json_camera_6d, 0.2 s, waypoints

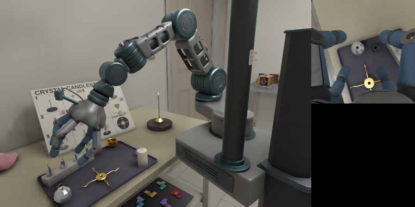R -255 136 543, -49 87 -6, 18 17 97, 86, tips 0 -53 157, 52 0 158, 0 52 157, -52 0 157. Base. Camera 421, -4 -96 -28
{"arm": {"position": [-0.255, 0.136, 0.543], "rotation": [-0.854, -0.463, 0.239, 0.182, 0.165, 0.969], "gripper": 0.086, "thumb": [0.000, -0.053, 0.157], "index": [0.052, 0.000, 0.158], "middle": [0.000, 0.052, 0.157], "ring": [-0.052, 0.000, 0.157]}, "base": [0.000, 0.000, 0.000]}

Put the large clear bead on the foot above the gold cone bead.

{"arm": {"position": [-0.284, 0.158, 0.510], "rotation": [-0.870, -0.465, 0.165, 0.091, 0.177, 0.980], "gripper": 0.086, "thumb": [0.000, -0.053, 0.157], "index": [0.052, 0.000, 0.157], "middle": [0.000, 0.052, 0.157], "ring": [-0.053, 0.000, 0.157]}, "base": [0.000, 0.000, 0.000]}
